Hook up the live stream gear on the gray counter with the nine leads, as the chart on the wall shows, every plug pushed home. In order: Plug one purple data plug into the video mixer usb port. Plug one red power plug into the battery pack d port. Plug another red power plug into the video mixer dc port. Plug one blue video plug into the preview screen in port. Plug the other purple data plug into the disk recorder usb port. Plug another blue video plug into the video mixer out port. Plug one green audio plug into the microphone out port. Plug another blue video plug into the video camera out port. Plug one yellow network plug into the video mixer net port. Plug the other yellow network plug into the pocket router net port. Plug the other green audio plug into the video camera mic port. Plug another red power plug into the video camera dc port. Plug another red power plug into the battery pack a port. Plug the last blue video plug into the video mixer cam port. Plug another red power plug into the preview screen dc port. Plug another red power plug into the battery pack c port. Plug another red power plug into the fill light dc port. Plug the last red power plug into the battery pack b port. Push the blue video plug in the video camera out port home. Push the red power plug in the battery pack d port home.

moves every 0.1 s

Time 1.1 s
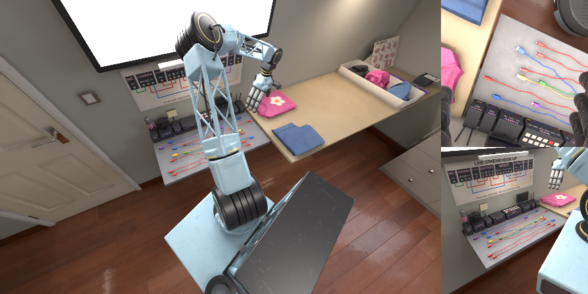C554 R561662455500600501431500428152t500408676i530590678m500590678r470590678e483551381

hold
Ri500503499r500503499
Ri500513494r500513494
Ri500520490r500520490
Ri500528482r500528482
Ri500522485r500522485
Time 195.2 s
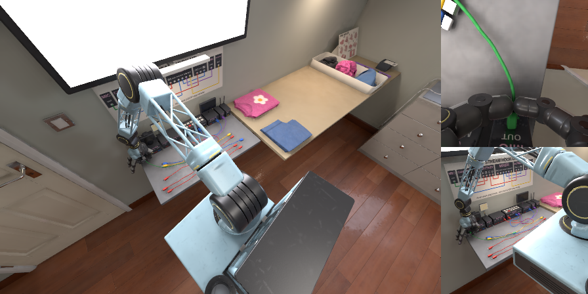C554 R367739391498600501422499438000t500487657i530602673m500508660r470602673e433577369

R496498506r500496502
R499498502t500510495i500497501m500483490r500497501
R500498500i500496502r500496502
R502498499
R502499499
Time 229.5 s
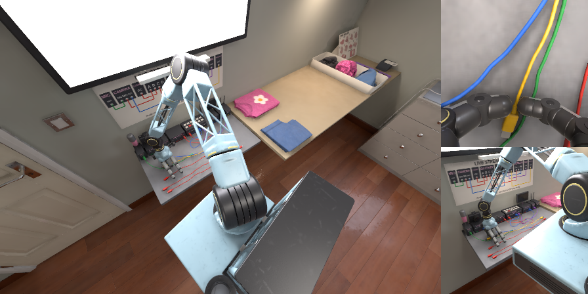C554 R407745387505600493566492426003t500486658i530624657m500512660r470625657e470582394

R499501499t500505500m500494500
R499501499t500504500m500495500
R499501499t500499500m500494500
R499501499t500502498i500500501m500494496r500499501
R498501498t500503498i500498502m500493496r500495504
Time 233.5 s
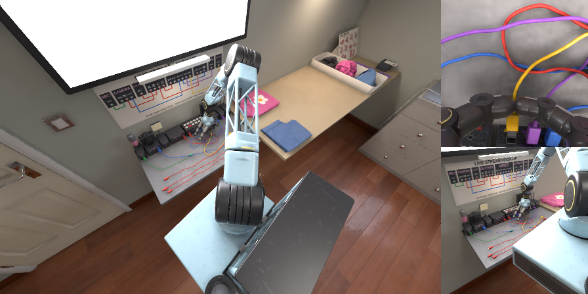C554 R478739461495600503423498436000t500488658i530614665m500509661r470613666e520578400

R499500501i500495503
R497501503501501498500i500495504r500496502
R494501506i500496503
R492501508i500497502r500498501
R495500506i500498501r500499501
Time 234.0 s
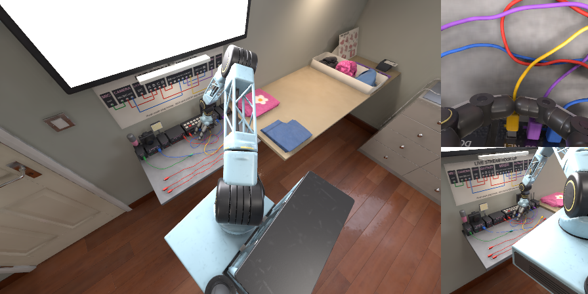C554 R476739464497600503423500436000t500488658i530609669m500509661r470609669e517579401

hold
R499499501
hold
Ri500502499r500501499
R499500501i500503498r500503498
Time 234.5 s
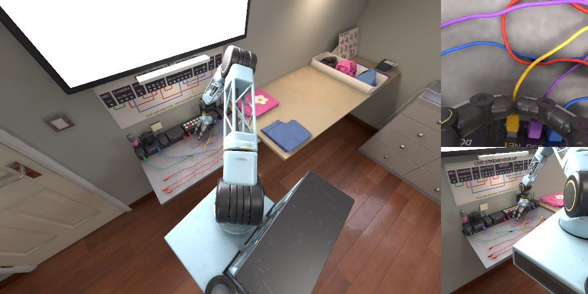C554 R475739464497600504423500436000t500488658i530609669m500509661r470608669e516580401

R497499503i500504497r500504497
R495499505i500504497r500504497
R493499505r500504498
R493499505r500503498
R493499505i500502499
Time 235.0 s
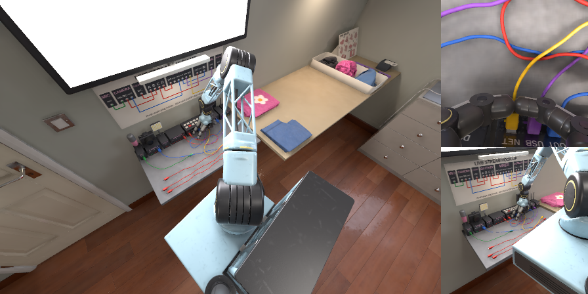C554 R474739465497600503423500436000t500488659i530613666m500509661r470615665e515581402

R493499506t500504497m500494496r500503497
R493499507t500505497i500499500m500493496r500505496
R492499508i500497502m500492496
R492499508
R492499507t500506496i500497502m500490494r500503497
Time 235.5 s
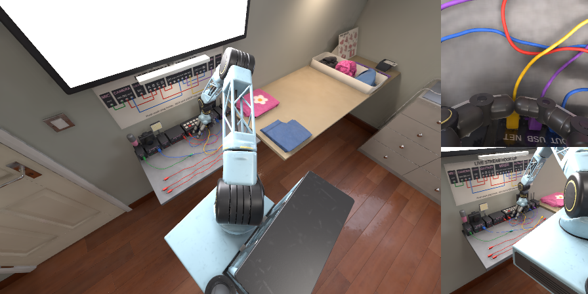C554 R473739467497600503423500437000t500488658i530612666m500509661r470614666e515582402

R493499507t500507496i500496503r500502498
R492499508
R491500508t500508495i500495503m500488493r500503498
R491499509
Rt500509495i500496503m500487492r500503498
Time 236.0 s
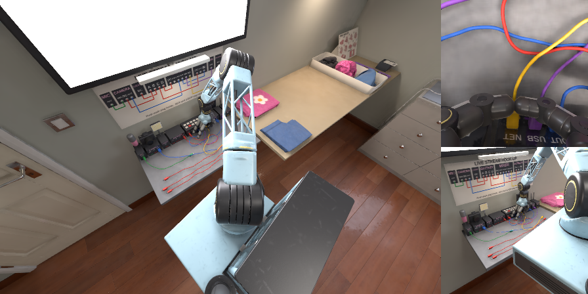C554 R472739467497600503422500437000t500488658i530607670m500509661r470613667e514582403

Ri500496502m500486492
Rt500509494i500495503m500485491r500498501
hold
Rt500510494i500495502m500484490r500498501
R493499507t500511493i500495502m500483489r500495503
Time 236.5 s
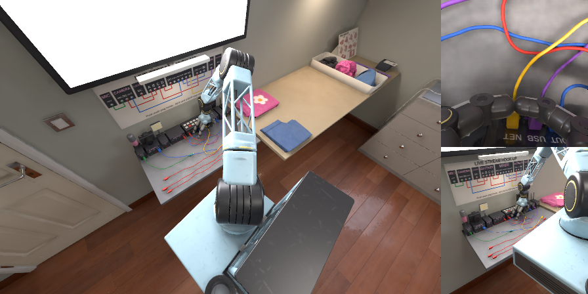C554 R473739467497600503422500437000t500488658i530601673m500509661r470611668e514582403

R495499503i500495502r500493504
R498499500i500496502m500482489r500492505
R499499498i500496502r500493504
R500499497r500494503
hold
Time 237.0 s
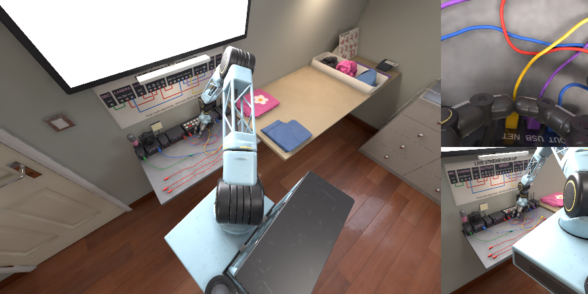C555 R473739466496600504423500437000t500488659i530597675m500509661r470600674e515581401

Rt500512492i500497501m500482488r500496502
R499499498500499500500r500496502
hold
hold
R500500500500500500500
hold
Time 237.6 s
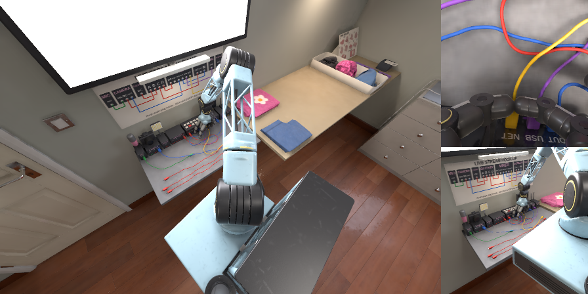C555 R473739466497600504423500436000t500488659i530595676m500509661r470596676e515581402

hold
R500499499
Rr500499500
Rt500509494i500505498m500486491r500504498
R501500498t500501497i500518491m500497496r500516491
R501500497500499500500t500494499i500524486m500506499r500521488
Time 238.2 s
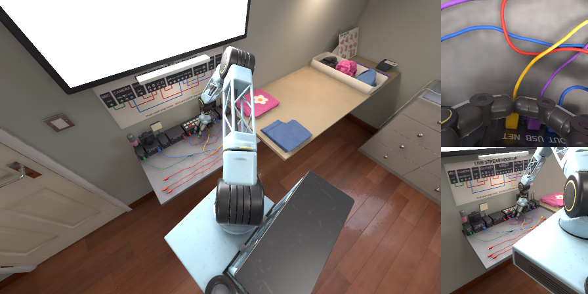C555 R473739466497600504423500436000t500487658i530605671m500509660r470604672e515581402

Rt500493499i500522485m500509499r500519488
Rt500492500i500514489m500510501r500514489
Rt500496501i500508493m500505501
Rt500499500r500505496
R500499500r500507494
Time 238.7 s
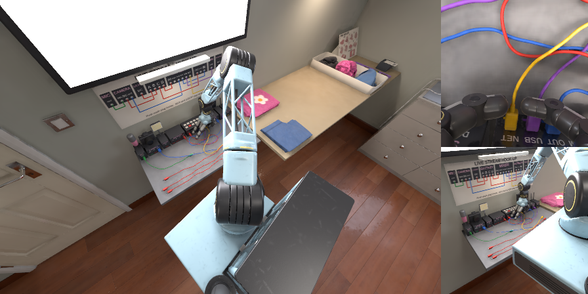C554 R473739465496600504423500436013t500481658i530624657m500517660r470619662e515581401

hold
R501498499
R502495498r500502498
R502490497
R503484496
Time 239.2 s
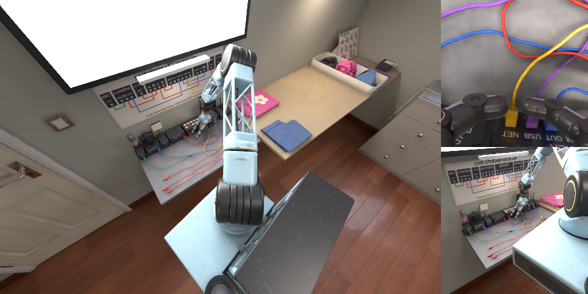C554 R474736465496600504423500436013t500481658i530625657m500517660r470624657e516579401

R504481494
R504485495
hold
hold
hold
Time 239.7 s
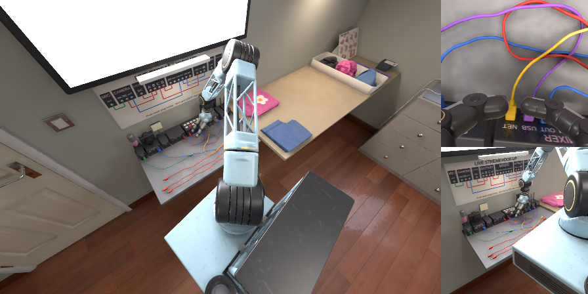C555 R475731463496600504423500436013t500481658i530625657m500517660r470625657e517574398

hold
R509495497500505500500t500498500m500501500
R518491494500512500500
R524488492500521500500
R523490489499528500500
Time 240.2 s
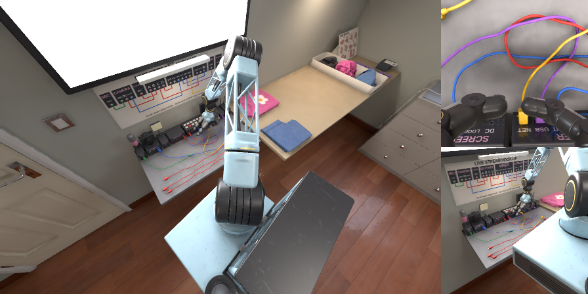C554 R482728461497600504412499453015t500479658i530625657m500518660r470625657e518569397

R524493487498532499500
R526494484498535499500
R525494485499536499500
R524495487499536500500
R521496490499536500500
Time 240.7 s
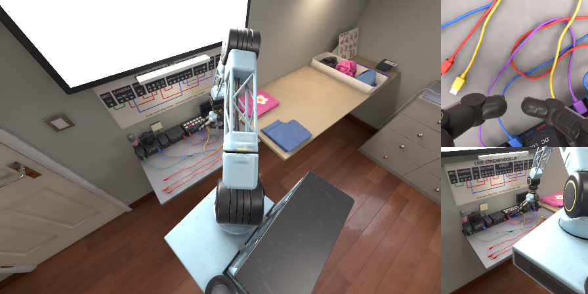C554 R494725454499600503401499513016t500479658i530625657m500518660r470625657e516560392

R520497492498536500500
R517497495499536500500
R516497497499535500500
R514499500499535500500
R513500503499534500500
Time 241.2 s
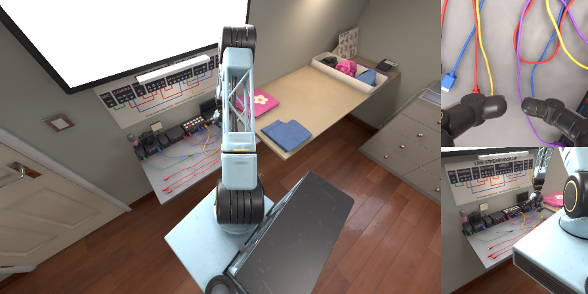C554 R502724453500600502428498569016t500479658i530625657m500518660r470625657e512557390

R512501504499531500500
R513501502500526501500
R516502498500518501500
R519502495500511500500
R513502496500505500500
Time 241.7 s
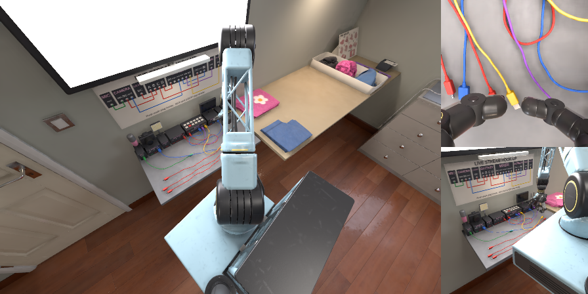C554 R510725452499600502456498590016t500479658i530625657m500518660r470625657e512558390

hold
hold
hold
hold
R504507500500508499500t500499500m500502500
R508514501500516499500t500495500m500505500
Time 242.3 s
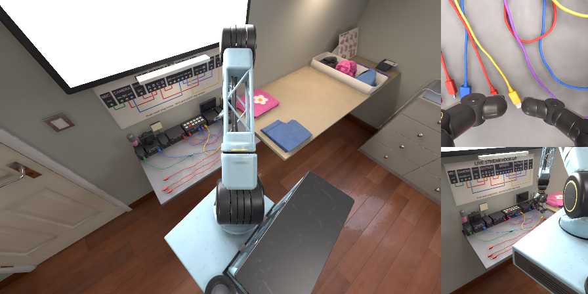C554 R511726452499600502460498591016t500479658i530625657m500518660r470625657e512558391

R509520501500521500500t500492500m500508500
R508519502500522500500t500489501m500510500
R506519500500522500500
R503518501500519499500t500495500
R502522500500513499500
